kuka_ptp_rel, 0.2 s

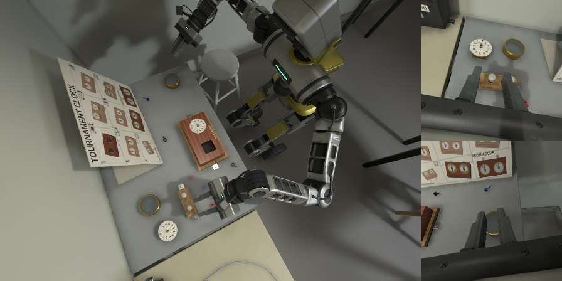R joints 82 88 -59 134 -109 62 42, 444 -297 953, 81 15 -57, 18 -98 -1, 18. L joints 63 51 -37 98 -129 74 25, 613 305 934, 80 -8 -59, -10 -100 0, 34. Torso joints 227. Base. Camera 595 317 1578, -17 -29 -94, -89 45 2

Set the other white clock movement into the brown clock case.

L: PTP_REL {A1 3.78, A2 -6.88, A3 -2.55, A4 -13.00, A5 -3.01, A6 -4.01, A7 -4.65}
